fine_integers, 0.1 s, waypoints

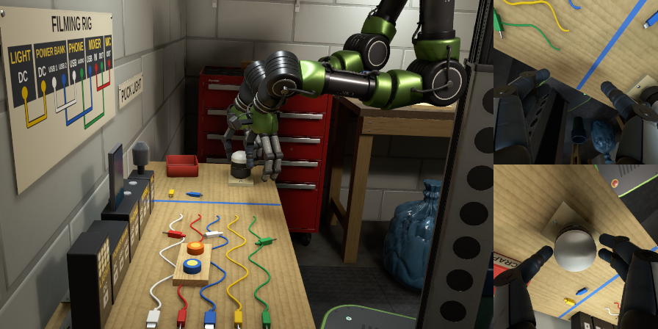R 487 127 866, -5 2 -100, -92 40 6, 65, tips 0 -42 145, 12 40 146, -12 40 146. L 377 312 908, 0 0 -100, 73 -68 0, 72, tips 0 45 146, 12 -44 147, -12 -44 147. Camera 89 1283 1232, 30 -91 -30, -94 -33 5
48657,12682,86563,17061,-25989,-752,6453,0,-4155,14491,1152,4034,14642,-1151,3984,14638,37690,31184,90791,28814,12497,10,7188,0,4515,14569,1151,-4382,14689,-1152,-4382,14689

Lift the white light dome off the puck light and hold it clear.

48724,12715,86567,10105,-29718,-108,6540,0,-4133,14580,1151,4003,14638,-1152,4111,14641,37669,31148,90881,28878,12404,-89,7166,0,4494,14497,1151,-4420,14690,-1151,-4420,14690
